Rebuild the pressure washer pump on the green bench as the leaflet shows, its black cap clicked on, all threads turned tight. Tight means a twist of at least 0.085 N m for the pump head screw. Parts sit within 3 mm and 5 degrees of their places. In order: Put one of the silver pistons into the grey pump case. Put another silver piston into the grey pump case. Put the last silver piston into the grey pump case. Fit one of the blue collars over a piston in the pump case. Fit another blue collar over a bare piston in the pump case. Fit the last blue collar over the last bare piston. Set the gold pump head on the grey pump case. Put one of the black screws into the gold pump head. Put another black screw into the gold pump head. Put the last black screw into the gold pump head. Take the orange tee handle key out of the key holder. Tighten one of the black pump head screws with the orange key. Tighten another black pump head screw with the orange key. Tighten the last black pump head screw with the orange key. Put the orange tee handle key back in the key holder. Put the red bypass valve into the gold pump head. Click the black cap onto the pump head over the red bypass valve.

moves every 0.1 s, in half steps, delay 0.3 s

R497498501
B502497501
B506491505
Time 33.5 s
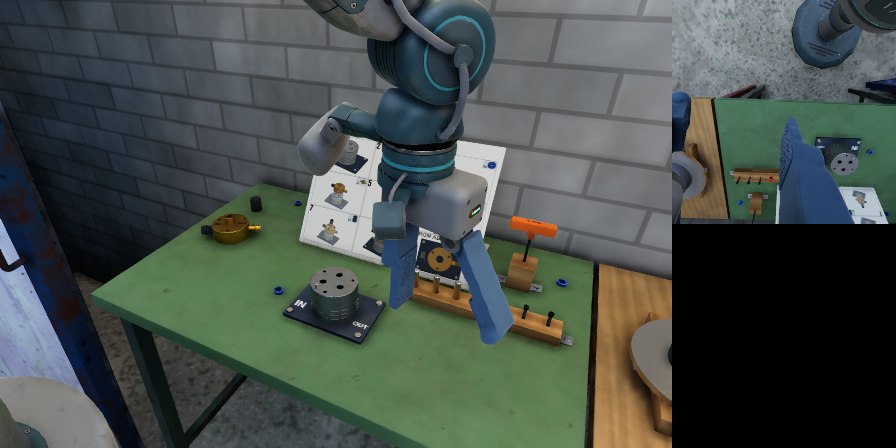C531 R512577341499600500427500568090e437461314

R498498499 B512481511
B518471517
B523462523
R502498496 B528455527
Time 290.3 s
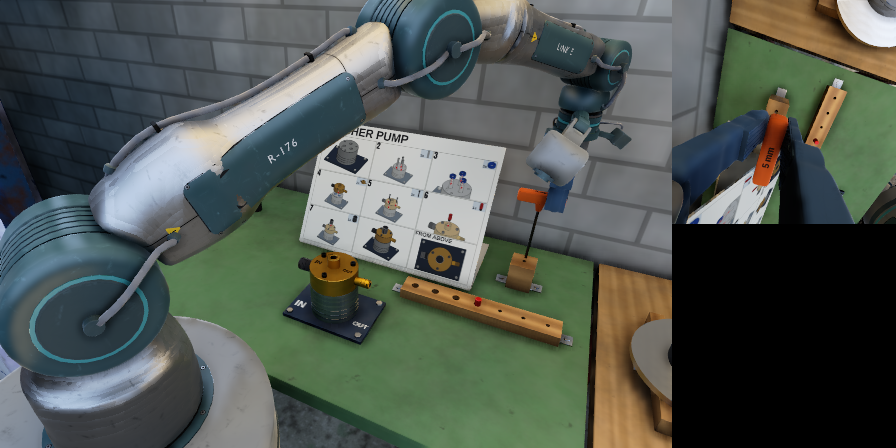C531 R594599429499600500454500411018e515516378

R494496500
hold
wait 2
R497504497
R497514497
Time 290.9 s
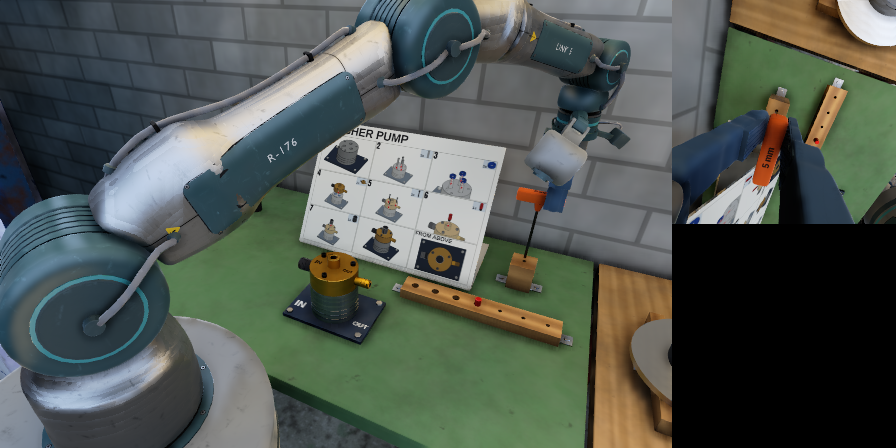C531 R594599429499600500454500411018e515515378

R497526497
R498532499
R496546498
R496554500
R496550498
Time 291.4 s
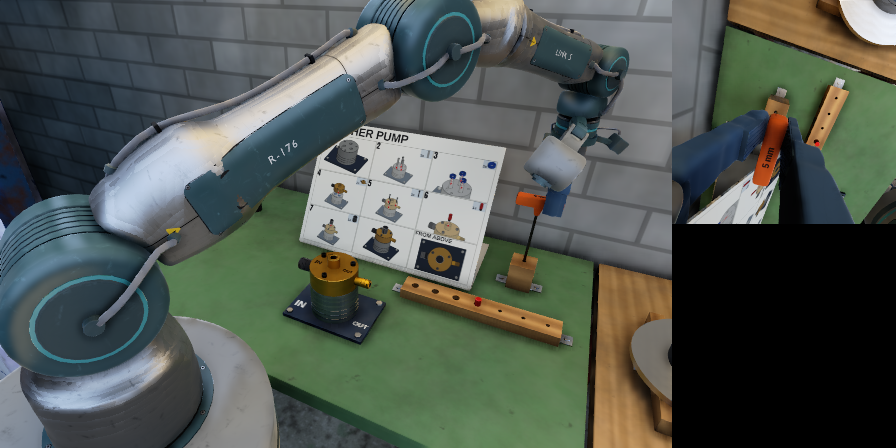C531 R594602429499600500454500411018e516516378

R496532498
R496514498
R496504498
hold
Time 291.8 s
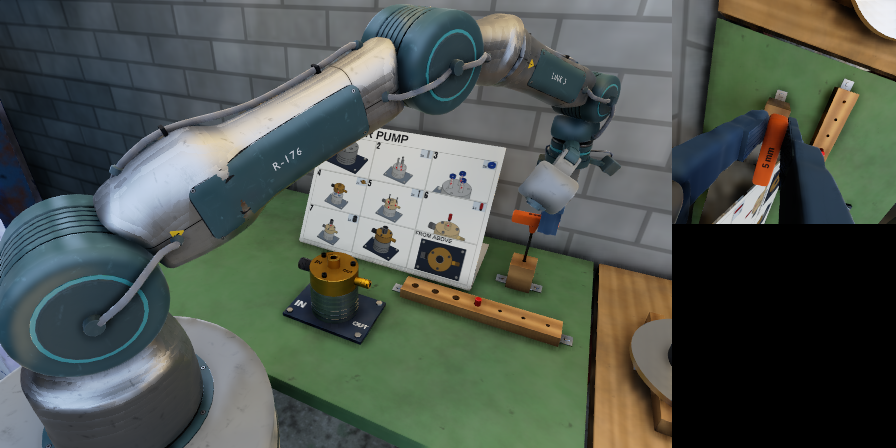C531 R594612429499600500454499411018e517521379

hold
hold
R496496498500500500511
hold
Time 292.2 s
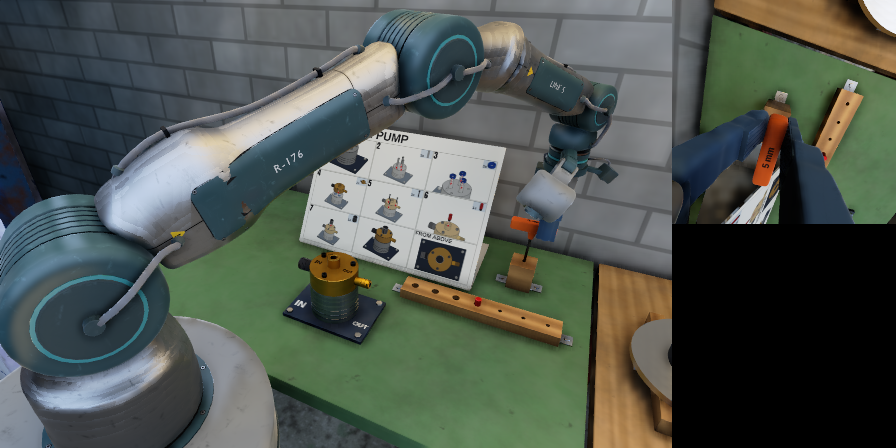C531 R594615429499600500454500411018e517522380

hold
hold
R496494498
R495478496
R492456492
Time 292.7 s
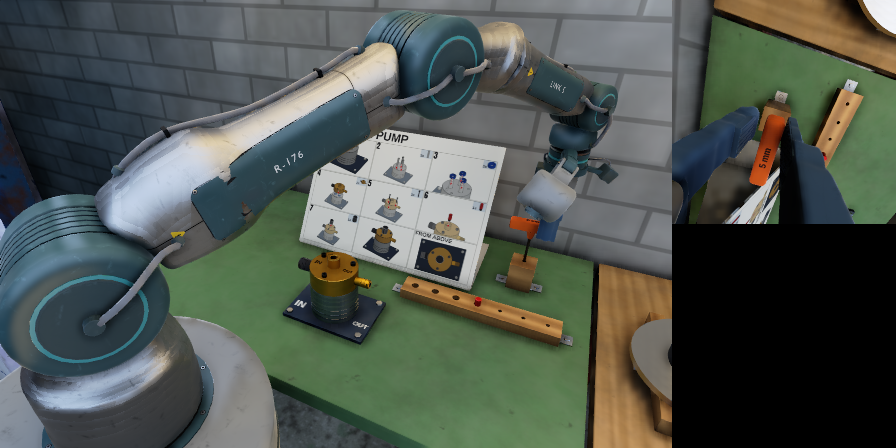C531 R594615429499600500454500411030e517522380

R480436485498506499500
R464432476495512502488
R438454461489524506500
R418488448484538513500
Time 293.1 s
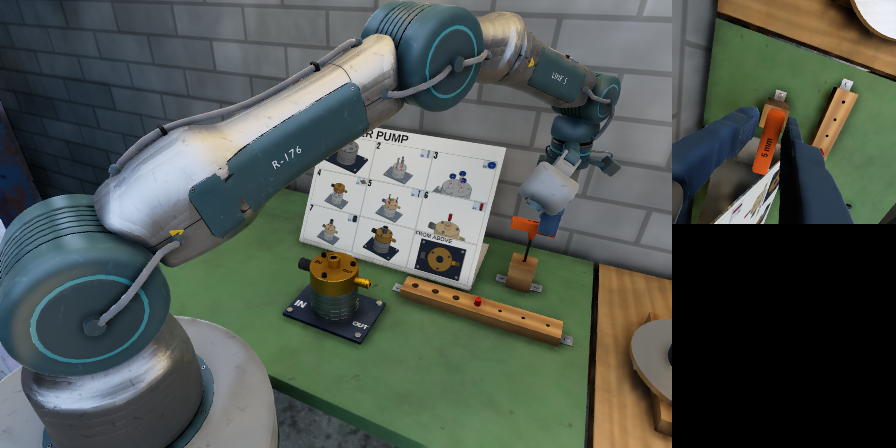C531 R594610428499600500454500411030e517519379

R415530449479550519500
R424560459477556523500
R433584470478560527500
R437590476479558528500
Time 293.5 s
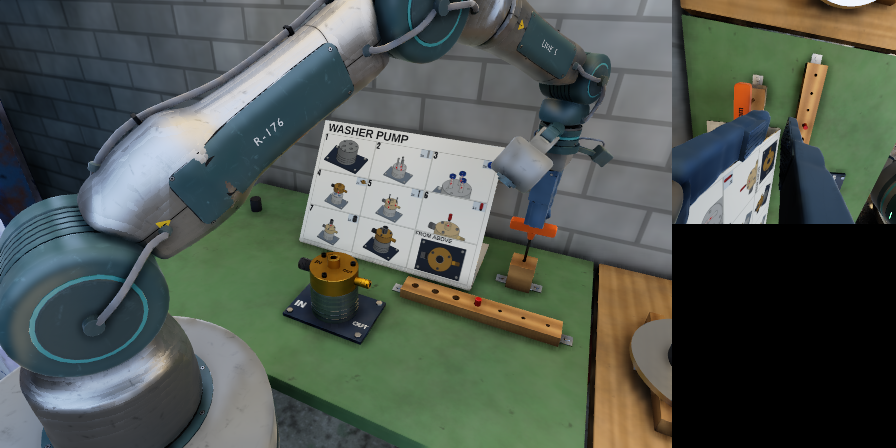C531 R581603420493600493437490423018e511506376

R441588480485552526500
R446584484491542520500
R458568487496528514500
R473546493499514508500
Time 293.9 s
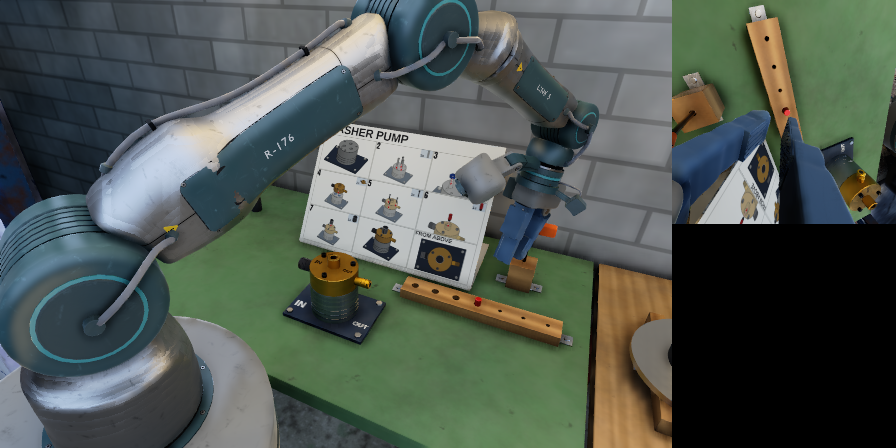C531 R568620415471595485416467456018e514513378

R486522496498506504500
R492508499
hold
hold
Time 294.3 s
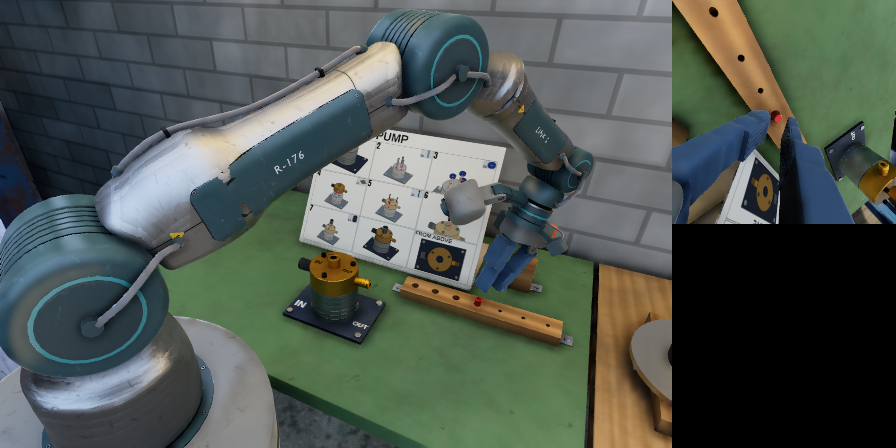C531 R561632413460591488413459473018e518521378

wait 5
R499496497
hold
hold
hold
